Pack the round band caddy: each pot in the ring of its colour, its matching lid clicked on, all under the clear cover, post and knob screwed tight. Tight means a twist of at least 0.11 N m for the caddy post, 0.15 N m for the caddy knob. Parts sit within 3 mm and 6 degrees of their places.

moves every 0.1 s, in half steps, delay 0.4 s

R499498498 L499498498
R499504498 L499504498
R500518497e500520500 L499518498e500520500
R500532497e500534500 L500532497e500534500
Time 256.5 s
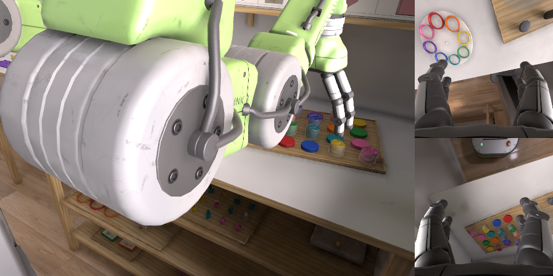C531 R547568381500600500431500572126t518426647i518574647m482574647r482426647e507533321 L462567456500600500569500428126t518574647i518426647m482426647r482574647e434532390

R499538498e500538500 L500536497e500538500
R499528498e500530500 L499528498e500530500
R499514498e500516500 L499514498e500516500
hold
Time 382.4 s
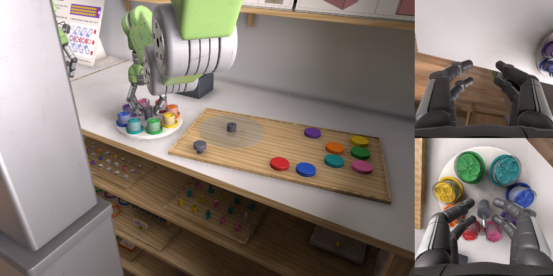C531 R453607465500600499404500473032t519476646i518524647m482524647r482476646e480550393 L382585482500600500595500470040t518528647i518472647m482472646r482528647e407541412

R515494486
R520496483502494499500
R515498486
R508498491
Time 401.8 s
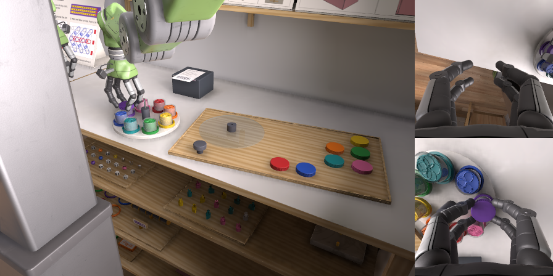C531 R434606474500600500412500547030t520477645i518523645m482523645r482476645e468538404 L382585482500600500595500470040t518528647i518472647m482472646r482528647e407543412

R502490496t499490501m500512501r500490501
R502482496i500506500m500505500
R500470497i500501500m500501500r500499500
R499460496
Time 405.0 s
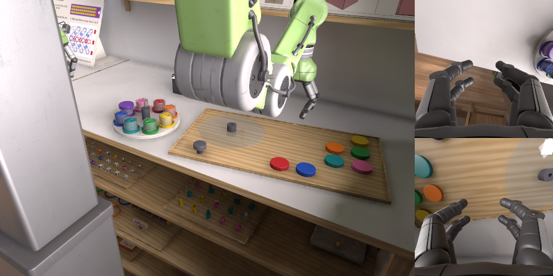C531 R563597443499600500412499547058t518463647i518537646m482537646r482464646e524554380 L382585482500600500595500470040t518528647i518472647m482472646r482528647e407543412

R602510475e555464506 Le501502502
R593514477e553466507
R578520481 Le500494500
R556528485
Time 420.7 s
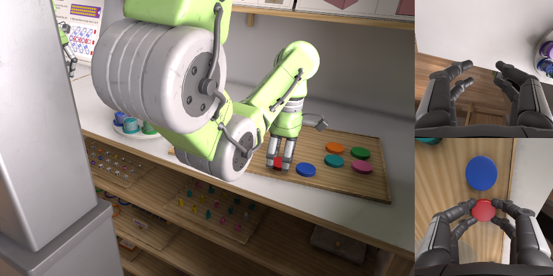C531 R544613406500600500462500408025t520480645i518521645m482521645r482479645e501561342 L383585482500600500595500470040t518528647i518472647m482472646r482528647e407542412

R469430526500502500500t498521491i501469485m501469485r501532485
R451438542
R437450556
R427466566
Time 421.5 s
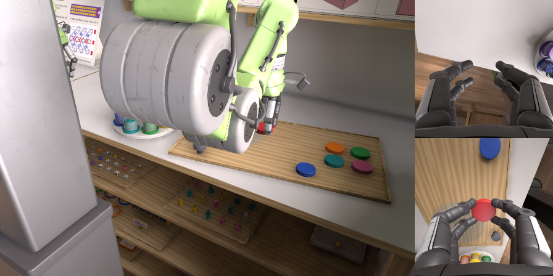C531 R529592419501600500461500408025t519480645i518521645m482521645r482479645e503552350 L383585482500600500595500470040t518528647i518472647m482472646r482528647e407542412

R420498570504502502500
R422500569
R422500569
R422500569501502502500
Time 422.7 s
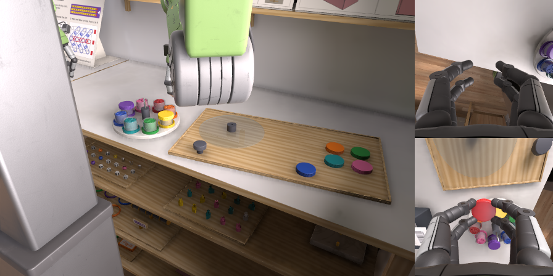C531 R476592466501600498458499409025t519480645i518521645m482521645r482479645e490544393 L382585482500600500595500470040t518528647i518472647m482472646r482528647e407543412

R463528531504502502500i502469485m502469485r502532485
R484532515i502469485m502469485r502532485
R498530504i502469485m502469485r502532485
R503524498i502469485m502469485r502532485
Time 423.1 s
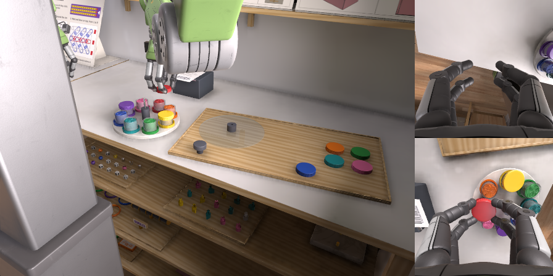C531 R462594479501600499458499409025t519480645i518521645m482521645r482479645e482537406 L382585482500600500595500470040t518528647i518472647m482472646r482528647e407543412

R503514498i502469485m502469485r502532485
R502506499i502469485m502469485r502532485
Ri502469485m502469485r502532485
Ri502469486m502469485r502532485
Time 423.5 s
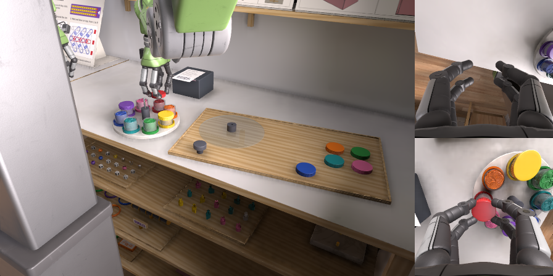C531 R459601482500600500457500410025t519480645i518521645m482521645r482479645e480536407 L382585482500600500595500470040t518528647i518472647m482472646r482528647e407543412

Ri502469486m502469485r502532485
Ri502469485m502469485r502532485
R501504494i502469485m502469485r502532485
R501510494i502469485m502469485r502532485
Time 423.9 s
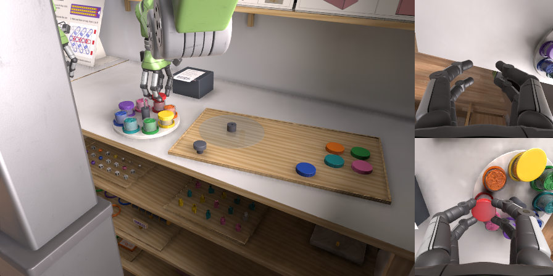C531 R459602482500600500457500410025t519480645i518521645m482521645r482479645e481537407 L382585482500600500595500470040t518528647i518472647m482472646r482528647e407543412

R500514497i502469485m502469485r502532485
R502514499i502469485m502469485r502532485
R500508497i502469485m502469485r502532485
Ri502469485m502469485r502532485
Ri503469485m503469485r503532485
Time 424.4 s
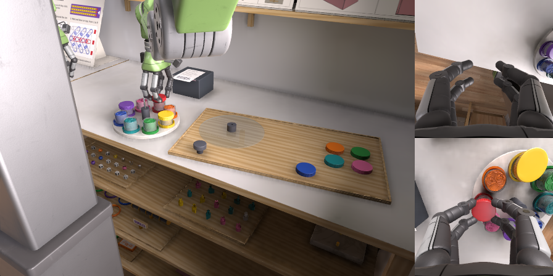C531 R459604482500600500457500410025t519480645i518521645m482521645r482479645e480537407 L382585482500600500595500470040t518528647i518472647m482472646r482528647e407543412

Ri503469485m503469485r503532485
Rt498524489i503466483m503466483r503535483
R500500497t498525488i503464481m503464481r503537481
Rt498526487i503463480m503463480r503537480
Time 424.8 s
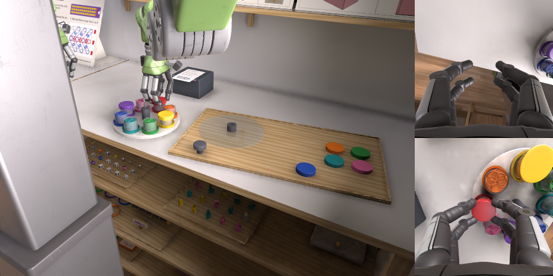C531 R459605482500600500457500410025t519480645i518521645m482521645r482479645e480538407 L382585482500600500595500470040t518528647i518472647m482472646r482528647e407543412

R500502497i503463480m503463480r503537480
R502508496i503463480m503463480r503537480
R502512496i503463480m503463480r503537480
R502518496i503463480m503463480r503537480
R502518496i503463480m503463480r503537480
Rt498525488i503463481m503463481r503537481
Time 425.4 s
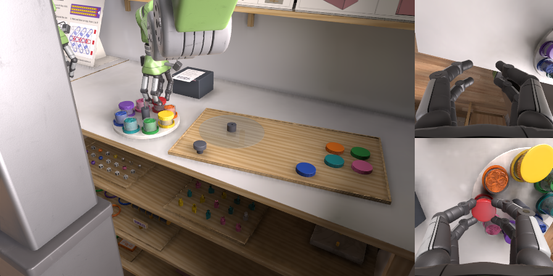C531 R459606482500600500457500410025t519480645i518521645m482521645r482479645e480538407 L382585482500600500595500470040t518528647i518472647m482472646r482528647e407543412

Ri503463480m503463480r503536481
Ri503463480m503463480r503536481
Rt499520492i502471487m502471487r502529487
R501512494t500507498i501489497m501489497r501511497
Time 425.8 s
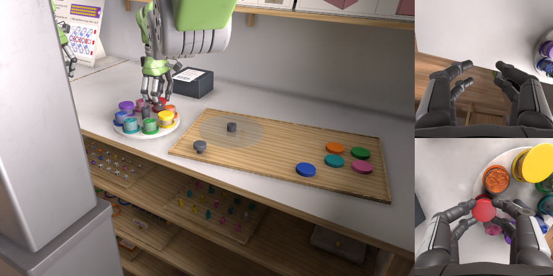C531 R459606482500600501457501410025t519480645i518521645m482521645r482480645e480537408 L383585482500600500595500470040t518528647i518472647m482472646r482528647e407543412

R501508494t500499500i500500501m500500501r500500501
R501506494t500499500i500501500m500501500r500499500
Rt499499500i500501500m500501500r500499500
R502504493t499498500i500501500m500501500r500499500
R502502493t499494500i500505500m500505500r500495500
R502500496t499486500i500513500m500513500r500487500
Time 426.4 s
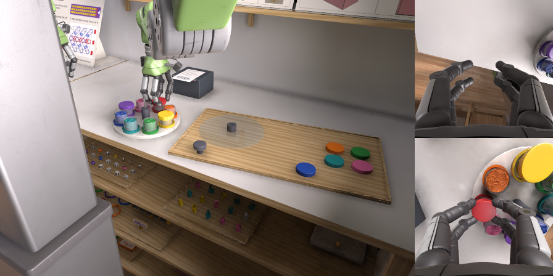C531 R459606482500600500457500410029t520478645i518523646m482523646r482478646e480537408 L382585482500600500595500470040t518528647i518472647m482472646r482528647e407543412

R500494497t500486501m500514501r500485501
R500486497t500492501i500507501m500508501r500491501
R501478494500502500500t500498501
R502464496500510500500t500501500r500501500
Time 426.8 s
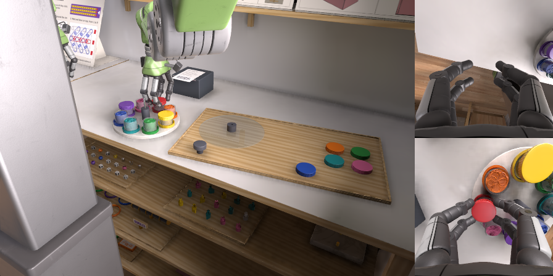C531 R459607482500600500457500410037t519473645i518527646m482526646r482474646e480538407 L382585482500600500595500470040t518528647i518472647m482472646r482528647e407543412

R508456491500518500500r500501500
R529458473500522500500
R553466455499522498500
R573480440497522500500
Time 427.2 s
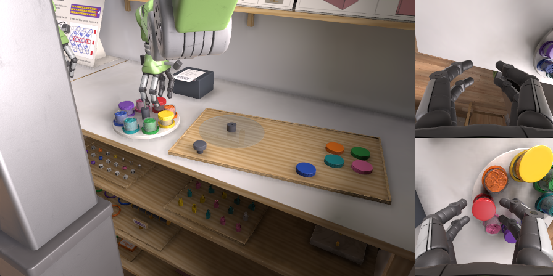C531 R459603482500600500455500411058t518463647i518536647m482537647r482463647e481537407 L382585482500600500595500470040t518528647i518472647m482472646r482528647e407543412

R580492434498524501500
R582502430497524500500
R582506430497524500500
R581506431497524500500
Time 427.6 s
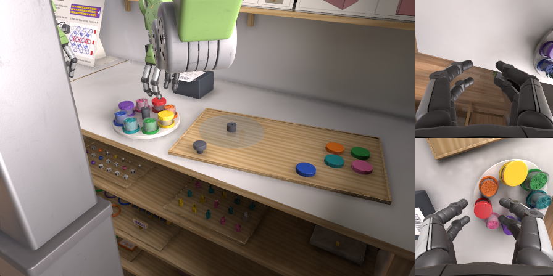C531 R467595475500600501441501419057t518464646i518536647m482537647r482463647e486544398 L382585482500600500595500470040t518528647i518472647m482472646r482528647e407543412

R582506433498522497500
R584508432498522497500
R584508432497524500500
R584508432497524500500
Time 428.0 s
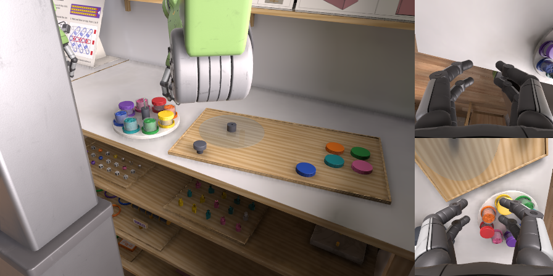C531 R485595460499600501428500431057t518464646i518536647m482537647r482463647e495552384 L383585482500600500595500470040t518528647i518472647m482472646r482528647e407543412

R584508432497522500500
R584508432497522500500
R582508430499524498500e513500448
R582508430499524498500e510498450
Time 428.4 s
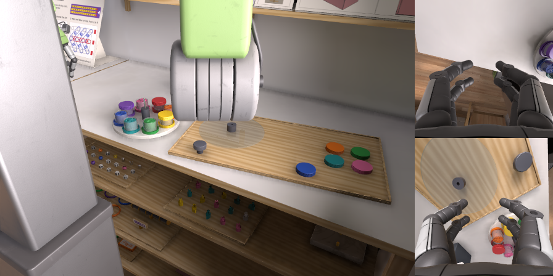C531 R503596446499600501416500445057t518464646i518536647m482537647r482463647e501557370 L382585482500600500596500470040t518528647i518472647m482472646r482528647e407543412

R582508430499522498500e506498455 Le500500500
R584508432499522498500
R584508432499524498500
R582510430496524498500
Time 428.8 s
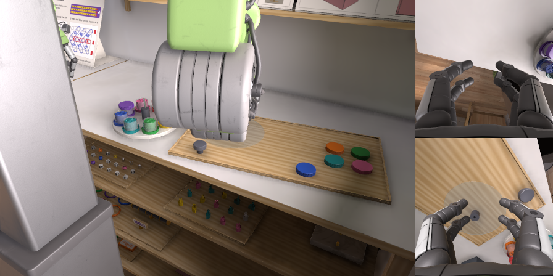C531 R521597431499600501408500461057t518464646i518536647m482537647r482463647e504558358 L383585482500600500596500470040t518528647i518472647m482472646r482528647e407542412

R581510431496524498500
R579512435499524498500
R574514439499522498500
R560520450499522498500
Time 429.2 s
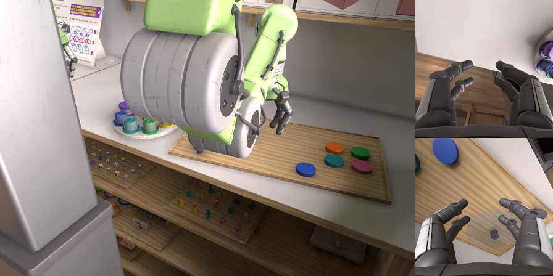C531 R539599417499600501403500477057t518464646i518536647m482537647r482463647e505558350 L383585482500600500596500470040t518528647i518472647m482472646r482528647e407543412

R544526462499522498500
R523530477499514498500
R508528491
R500522497
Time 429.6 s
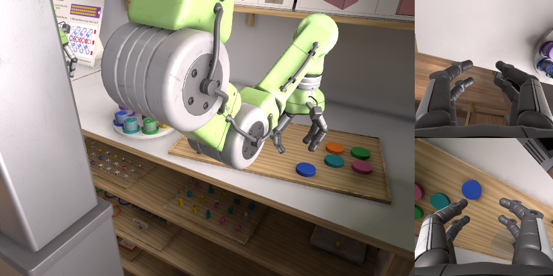C531 R555602403499600501400499495057t518464646i518536647m482537647r482463647e506560347 L383585482500600500595500470040t518528647i518472647m482472646r482528647e407543412

R499514498
hold
hold
hold
